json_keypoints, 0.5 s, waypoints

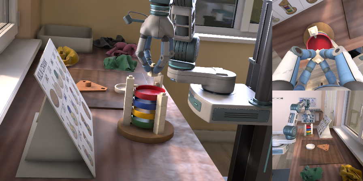R 420 357 224, 0 0 -100, -93 -37 0, 19, tips 0 -19 157, 20 0 157, 0 20 157, -18 0 158. Camera 650 1476 509, -15 -94 -31, -99 13 9
{"arm": {"points": [419.9, 357.2, 343.8, 438.1, 364.3, 223.8, 401.8, 349.7, 223.8], "thumb": [0.0, -18.7, 156.9], "index": [19.7, 0.0, 157.1], "middle": [0.0, 19.5, 156.8], "ring": [-18.0, 0.0, 157.6]}}

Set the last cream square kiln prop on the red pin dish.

{"arm": {"points": [391.8, 405.1, 341.3, 402.7, 410.6, 221.3, 381.3, 399.8, 221.3], "thumb": [0.0, -12.4, 154.0], "index": [8.4, -1.0, 152.3], "middle": [-2.0, 10.1, 151.9], "ring": [-6.9, -1.0, 152.6]}}
